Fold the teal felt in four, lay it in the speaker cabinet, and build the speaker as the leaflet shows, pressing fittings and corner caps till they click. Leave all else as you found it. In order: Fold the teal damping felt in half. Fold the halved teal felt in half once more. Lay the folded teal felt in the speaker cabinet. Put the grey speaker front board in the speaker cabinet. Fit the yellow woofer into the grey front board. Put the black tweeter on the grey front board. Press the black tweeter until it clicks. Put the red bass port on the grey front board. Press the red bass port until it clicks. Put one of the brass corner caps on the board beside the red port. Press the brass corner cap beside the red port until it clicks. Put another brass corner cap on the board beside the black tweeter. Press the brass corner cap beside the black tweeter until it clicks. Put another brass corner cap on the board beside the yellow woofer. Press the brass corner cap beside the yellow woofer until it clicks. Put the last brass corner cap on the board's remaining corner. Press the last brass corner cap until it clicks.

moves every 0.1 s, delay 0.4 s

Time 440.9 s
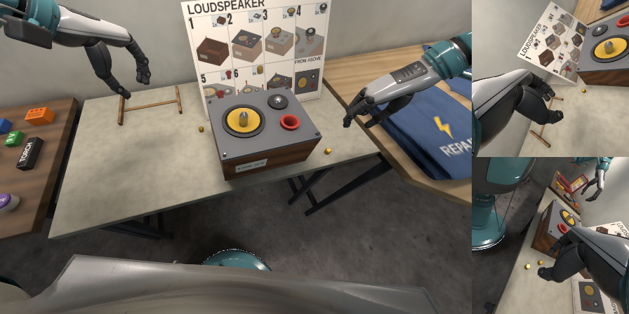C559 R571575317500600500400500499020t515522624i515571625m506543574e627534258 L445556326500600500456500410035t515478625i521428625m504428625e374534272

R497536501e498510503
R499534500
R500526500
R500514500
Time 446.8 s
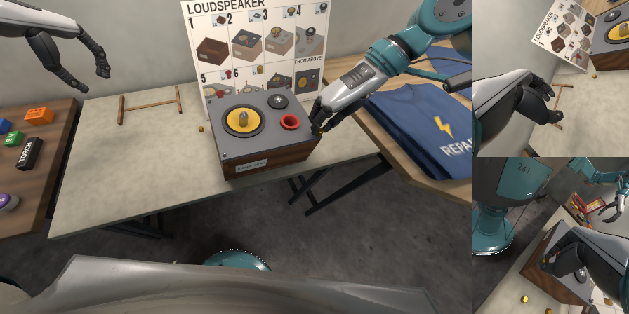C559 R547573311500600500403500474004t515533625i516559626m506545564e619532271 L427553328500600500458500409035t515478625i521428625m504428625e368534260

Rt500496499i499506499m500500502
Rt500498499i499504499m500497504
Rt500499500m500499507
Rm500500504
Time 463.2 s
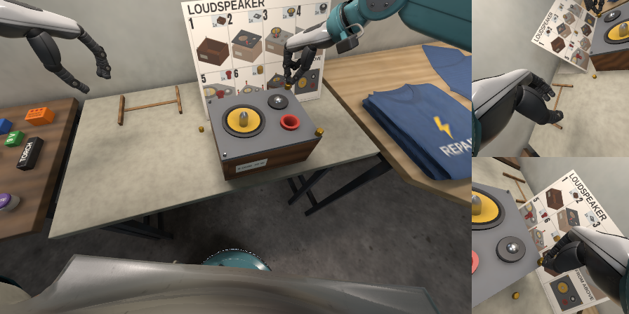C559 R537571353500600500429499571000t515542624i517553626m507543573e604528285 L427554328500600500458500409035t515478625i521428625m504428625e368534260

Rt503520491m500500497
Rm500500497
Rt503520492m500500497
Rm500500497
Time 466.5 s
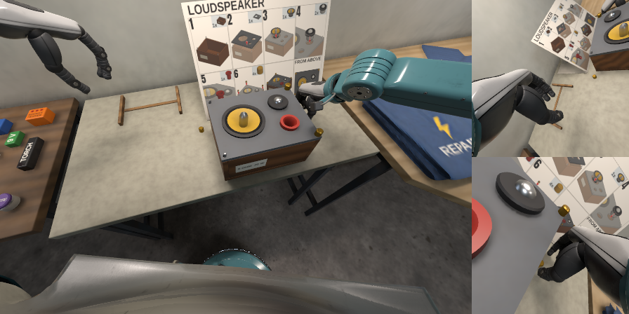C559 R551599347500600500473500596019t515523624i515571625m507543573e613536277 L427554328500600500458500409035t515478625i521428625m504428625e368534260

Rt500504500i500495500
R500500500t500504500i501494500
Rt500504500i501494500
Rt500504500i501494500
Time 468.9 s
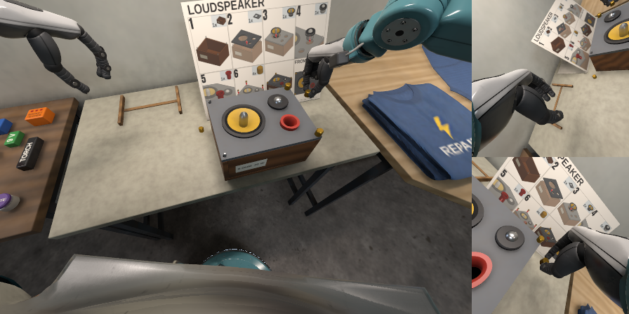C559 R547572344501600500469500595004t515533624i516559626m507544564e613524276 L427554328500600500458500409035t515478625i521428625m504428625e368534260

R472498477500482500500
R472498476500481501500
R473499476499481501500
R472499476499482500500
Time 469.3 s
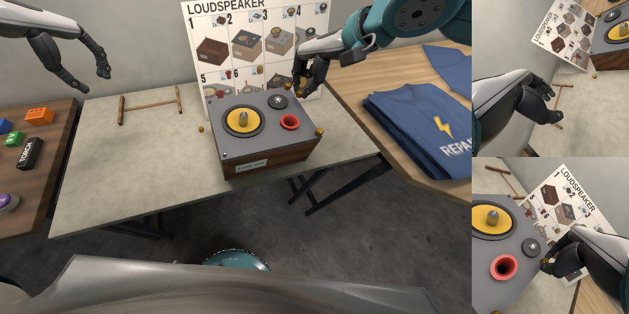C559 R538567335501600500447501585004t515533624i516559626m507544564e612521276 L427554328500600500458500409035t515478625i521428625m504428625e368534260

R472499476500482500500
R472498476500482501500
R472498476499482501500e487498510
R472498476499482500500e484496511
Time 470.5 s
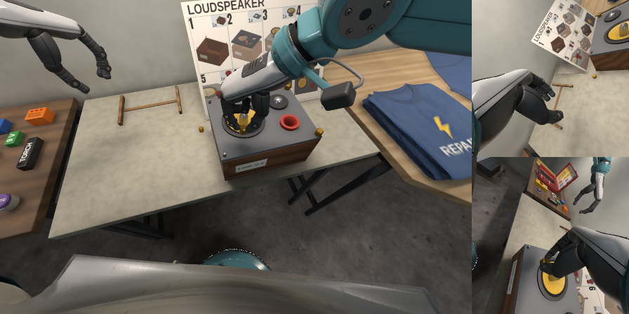C559 R502565305501600500402501520004t515533624i516559626m507544564e597521288 L427554328500600500458500409035t515478625i521428625m504428625e368534260

R498509497e499502501
R500503499e500500500
R500500501e499500500
Re499500500
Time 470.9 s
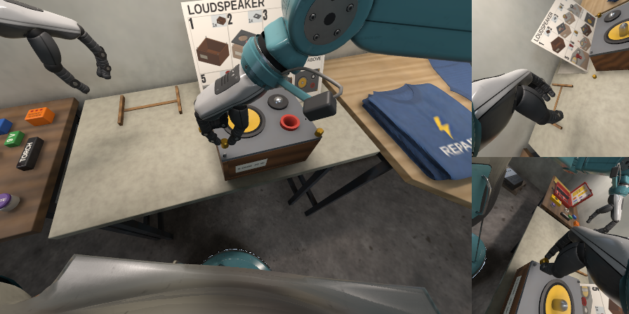C559 R493567298501600500400501500004t515533624i516559626m507544564e588524293 L427554328500600500458500409035t515478625i521428625m504428625e368534260

hold
hold
R501506500
R501511499
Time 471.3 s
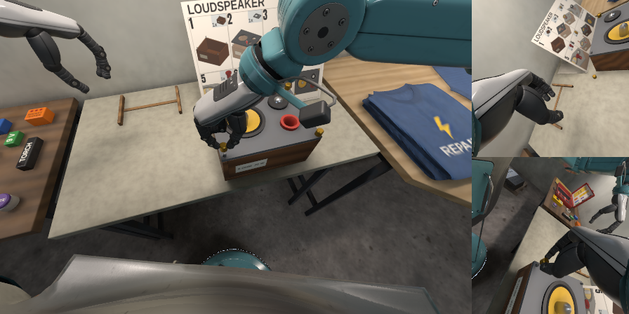C559 R493568298501600500400501500004t515533624i516559626m507544564e588524293 L427554328500600500458500409035t515478625i521428625m504428625e368534260

R501511499
R501508500
R500507500
R500506500
R500504500
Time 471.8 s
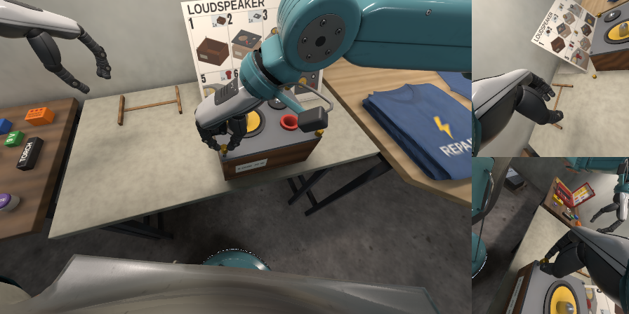C559 R493570297500600500400500500004t515533624i516559626m507544564e589525293 L427554328500600500458500409035t515478625i521428625m504428625e368534260

hold
hold
hold
Rt500503499i500496499
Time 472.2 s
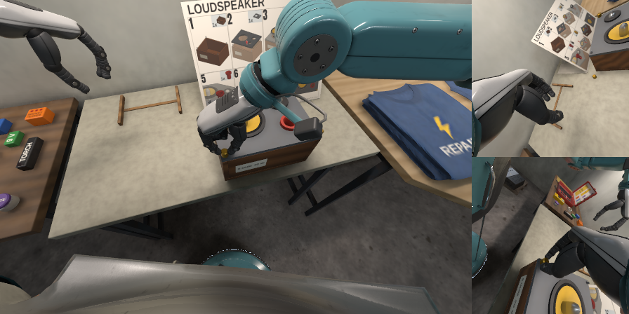C559 R494573297501600500400501500004t515533624i516559626m507544564e589527293 L427554328500600500458500409035t515478625i521428625m504428625e368534260

Rt500501500i500499500
Rt500499500i500501500
Rt500498500i500502500
Rt500498500i500502500
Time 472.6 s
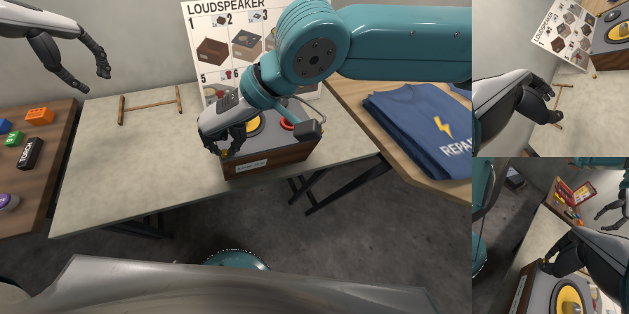C559 R494574297501600500400501500004t515533624i516559626m507544564e589527293 L427554328500600500458500409035t515478625i521428625m504428625e368534260

Rt500497500i499503500
Rt500497500i499505500m500500502
Rt500498500m500500504
Rm500499504
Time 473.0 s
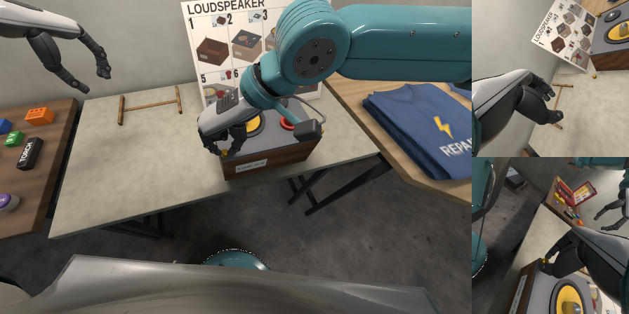C559 R494574297501600500400501500006t515531625i516560626m507544564e589527293 L427554328500600500458500409035t515478625i521428625m504428625e368534260

Rm500497505
R501498500i500500499m500499504
R502495501m500499504
R503492501
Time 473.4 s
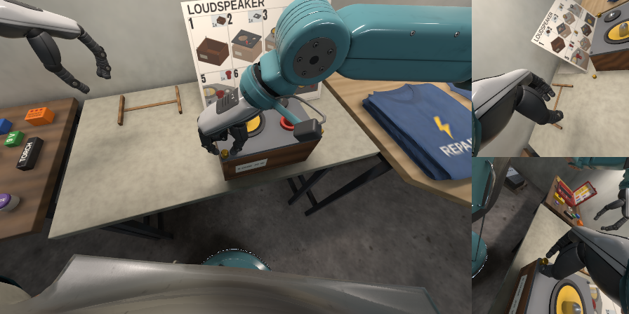C559 R494573297501600500400501500012t515528624i515565626m507544567e589527293 L427554328500600500458500409035t515478625i521428625m504428625e368534260

R503492502m500500502
R502494501
Rm499501501
Rm499501501
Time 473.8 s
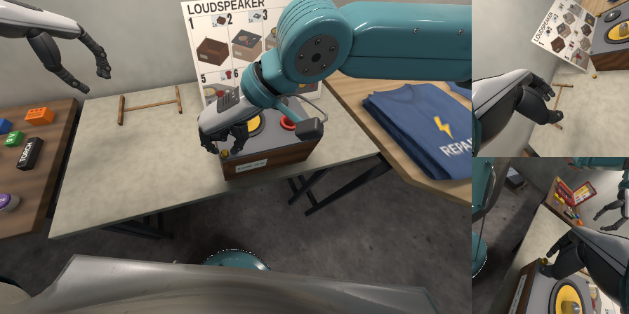C559 R494572298500600500400500500011t515528624i515566625m507542571e590526293 L427554328500600500458500409035t515478625i521428625m504428625e368534260

R500500500m500501501
Rm500501501
Rt500505500i500496500
hold
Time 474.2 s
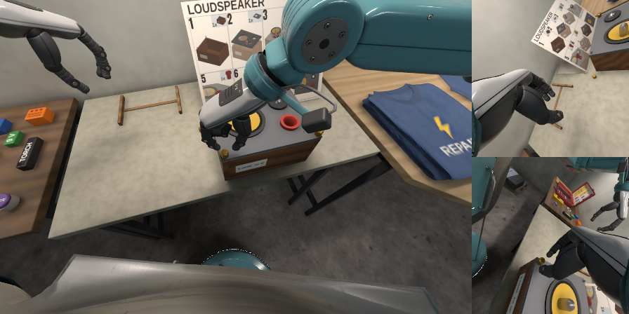C559 R495570298501600500400501500012t515528624i515566625m506543573e590526292 L427554328500600500458500409035t515478625i521428625m504428625e368534260

Rt500505500i500496500
Rt500505500i500496500
Rt500505500i500496500
Rt500505500i501496500
Rt500505500i501495500
Rt500505500
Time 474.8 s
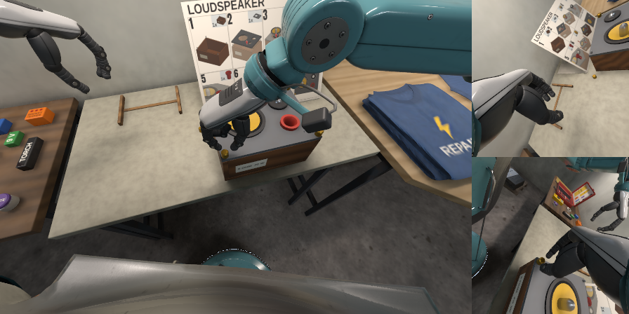C559 R495570298501600500400501500005t515533624i515562625m506544574e590526292 L427554328500600500458500409035t515478625i521428625m504428625e368534260

Rt500505500i500496500
R500502500t500504500i500495500
R500505500
R500507500t500503499i500497499
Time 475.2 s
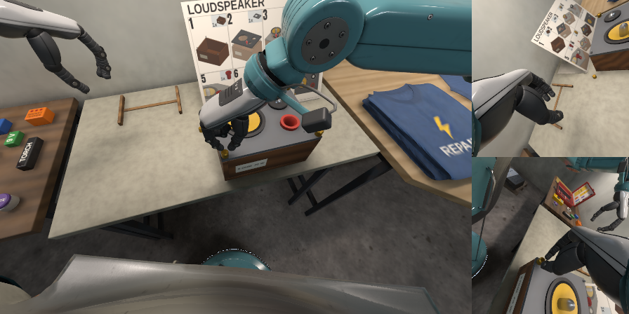C559 R495570298501600500400501500000t515538625i516558625m506544574e590526292 L427554328500600500458500409035t515478625i521428625m504428625e368534260

R501508500t501511496i502491496m500500498
R501509500t501510497i502491497m500500497
R502510500t502516494i503485494m500500497
R502511500t502520491i503480491m500500497
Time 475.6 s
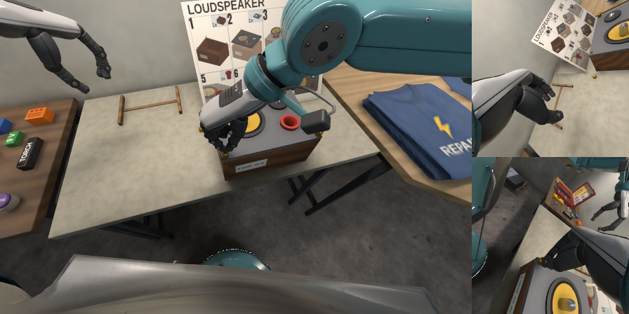C559 R495571298500600500400500500000t515541625i516554626m506544574e590526292 L427554328500600500458500409035t515478625i521428625m504428625e368534260

Rm500500497
Rm500500497
Rm500500497
Rm500500497
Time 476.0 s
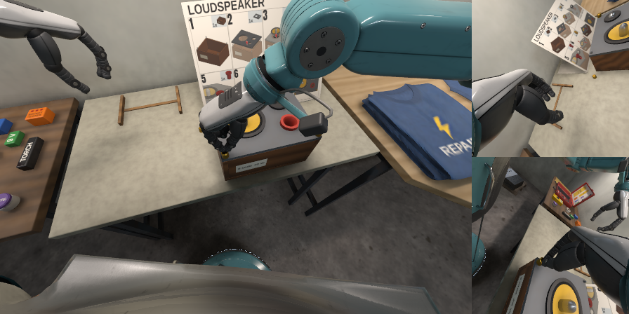C559 R494571298499600501400499500000t515543625i517553625m506544571e590527293 L427554328500600500458500409035t515478625i521428625m504428625e368534260

Rm500500497
R503512498m500500497
R503514498
R503515499m500501498
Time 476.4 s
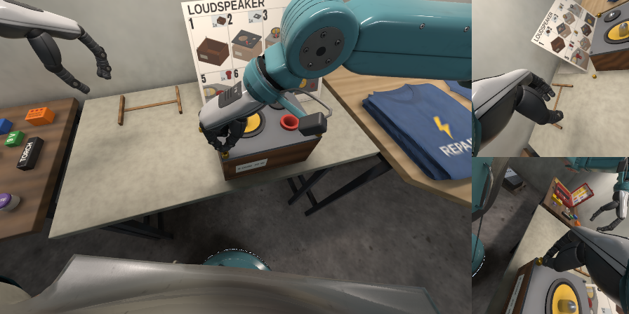C559 R494571299499600501400499501000t515544624i519552625m506544567e590527293 L427554328500600500458500409035t515478625i521428625m504428625e368534260

R504516499
Ri501482492
hold
Rt503520492
hold
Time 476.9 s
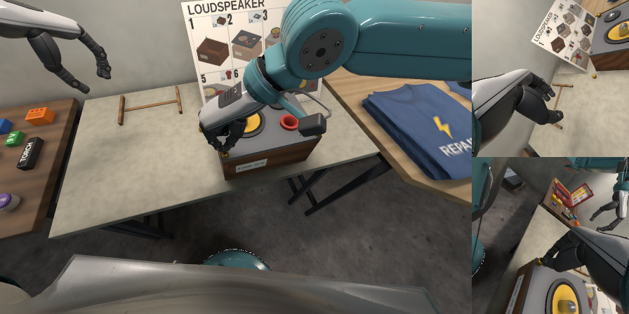C559 R494571299498600501400498501000t515543624i519551625m506544564e590527293 L427554328500600500458500409035t515478625i521428625m504428625e368534260

hold
R504516499
hold
hold
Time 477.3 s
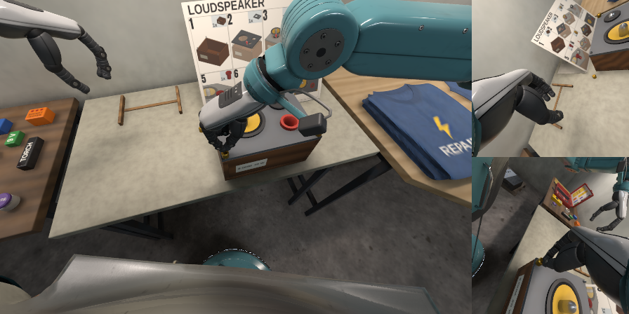C559 R494572299498600501400498501000t514543624i518551625m506545563e590528293 L427554328500600500458500409035t515478625i521428625m504428625e368534261

Lt500501500i500498501m500501500
Lt499508501i499490502m500508496
Lt500520501i497478501m501522479
Lt500529499i495472498m502528459
Lt500527497i495476496m502520459
Lt500517497m501507474
Ri502483492 Lm501500487
Rt503520491i502484492 Lm500499494
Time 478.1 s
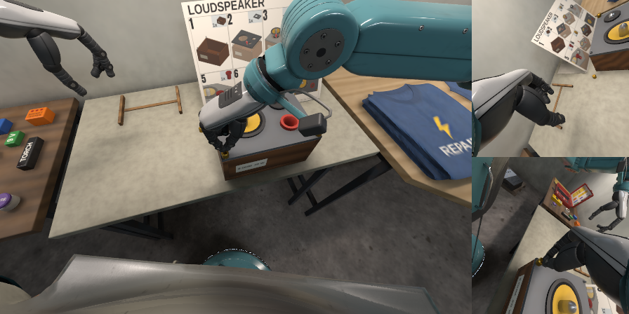C559 R494571299498600501400498501000t514543624i518551625m506545563e590528293 L427554328500600500458500409051t515495626i518408627m505450604e368534261

Rt503519491
hold
Rt503520491 Lt500497501i500503501
R504512500t503516493i503487494m500500501 L505505503500498500500t500489502i500512502
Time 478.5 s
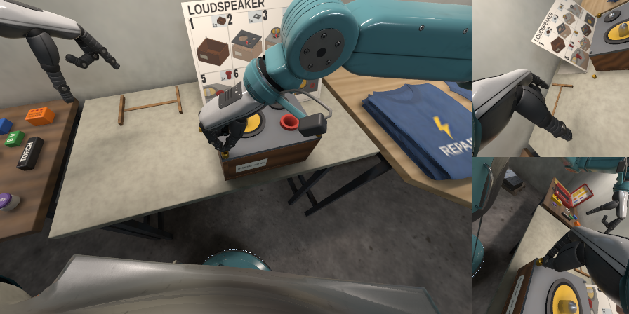C559 R494572298498600500400498500000t514542624i517551625m506545563e590528293 L427554328500600500458500409071t515512623i515394623m506457576e368534261

R504505500t502504497i501499498m500500502 L514512505500496500500t500484502i500517502
R506497501499501498500t502490500i499510500m500500506 L524521506500494501500t500486501i500515501
R509489500499502498500t501486501i497512500m500498508 L532528507500491501500t500490500i500511500
R519485503500507499500i497511501m500497506 L537532508500490500500t500492499i500511500
R532488506500513500500t500493501i498506501m500499504 L538534509500490499500t500490500i500511500
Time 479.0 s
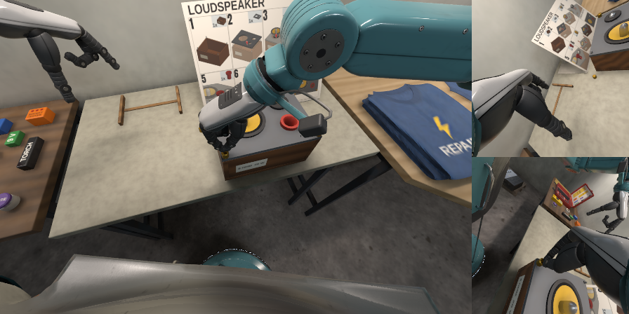C559 R494572298498600501400498500000t513543624i517551625m506545563e590527293 L428554328500600500459500409067t515509624i515398625m506456575e369534261

R542492508500517500500m500500502 L539534509500489500500t500490500i500511500
R545493508500518500500m500501502e539493471 L539534508500489500500t500490500i500505500
R545493509500518500500 L539535509500489500500t500491500i500506500
R545493508500518499500m500501502 L538535509500489500500t500501499i500504499e535517532
